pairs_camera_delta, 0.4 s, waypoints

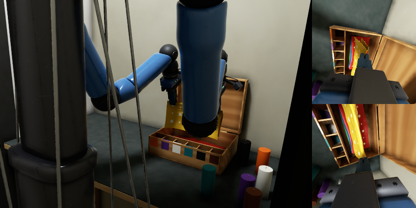R 245 23 1072, 12 85 52, 49 -51 71, 2. L 76 -11 1165, 12 85 51, 49 -50 72, 2. Base. Camera 527, 4 -96 -27

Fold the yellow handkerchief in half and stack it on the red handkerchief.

R: position x=+1 y=+0 z=-1 rotation rx=+0.1 ry=+0.0 rz=+0.0 grip=-2 | L: position x=+1 y=+0 z=-1 rotation rx=+0.1 ry=+0.0 rz=+0.0 grip=-1
